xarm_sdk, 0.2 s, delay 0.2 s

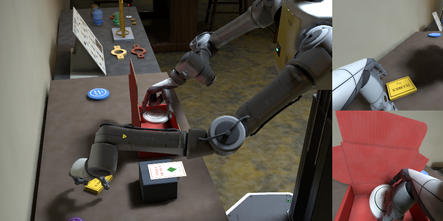R 579 3 112, 13 38 -92, 94 -35 -2, 64, tips 10 -4 134, 16 105 136, 7 48 68, -11 47 60. L 784 308 47, -16 -36 -92, -91 42 0, 59, tips 10 0 134, 16 -103 136, 7 -47 80, -11 -43 72. Base. Camera 585 1376 948, -3 -86 -51, -100 3 1
right.set_servo_cartesian([579.1, 3.2, 111.7, -178.9, -23.7, 68.9])
right.set_gripper_position(526)
right.move_thumb(9.6, -3.9, 134.3)
right.move_index(16.3, 104.7, 136.2)
right.move_middle(6.7, 48.3, 68.1)
right.move_ring(-11.2, 46.6, 59.9)
left.set_servo_cartesian([783.8, 308.2, 47.4, -180.0, -23.1, -114.7])
left.set_gripper_position(484)
left.move_thumb(10.2, 0.2, 134.3)
left.move_index(16.1, -102.9, 135.6)
left.move_middle(6.7, -47.2, 80.0)
left.move_ring(-10.9, -43.5, 71.5)
base.move(0.0, 0.0, 0.0)

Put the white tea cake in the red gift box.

right.set_servo_cartesian([579.1, 7.7, 111.6, -179.0, -23.9, 69.0])
right.set_gripper_position(404)
right.move_thumb(9.6, 13.6, 136.3)
right.move_index(16.4, 88.5, 138.4)
right.move_middle(7.1, 47.8, 68.5)
right.move_ring(-11.2, 46.4, 60.2)
left.set_servo_cartesian([783.6, 307.6, 47.8, -180.0, -23.1, -114.7])
left.set_gripper_position(481)
left.move_thumb(10.1, -0.2, 134.2)
left.move_index(16.1, -102.2, 135.6)
left.move_middle(6.7, -47.2, 80.1)
left.move_ring(-10.8, -43.5, 71.6)
base.move(0.1, 0.1, 0.0)
